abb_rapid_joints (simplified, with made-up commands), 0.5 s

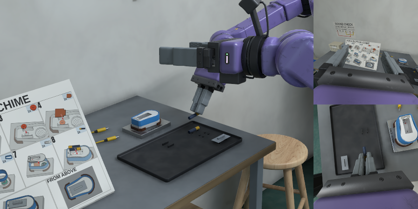R joints 121 77 43 118 90 44 -34, 493 -251 81, 35 46 -81, 80 -60 0, 9. L joints 133 111 77 137 77 40 -9, 471 324 426, 92 -39 -8, -40 -90 -17, 94. Torso joints 715. Base. Camera 375 1195 684, 15 -91 -37, -99 -15 -4
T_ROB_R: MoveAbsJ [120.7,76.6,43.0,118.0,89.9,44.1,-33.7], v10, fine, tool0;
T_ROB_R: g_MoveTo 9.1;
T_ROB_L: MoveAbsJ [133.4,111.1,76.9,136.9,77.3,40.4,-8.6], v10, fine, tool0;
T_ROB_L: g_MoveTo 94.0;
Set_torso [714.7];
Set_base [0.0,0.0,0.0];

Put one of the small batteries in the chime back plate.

T_ROB_R: MoveAbsJ [110.2,49.3,51.2,81.7,108.3,56.7,-52.5], v300, fine, tool0;
T_ROB_R: g_MoveTo 6.2;
T_ROB_L: MoveAbsJ [133.3,111.0,76.9,136.9,77.3,40.4,-8.7], v10, fine, tool0;
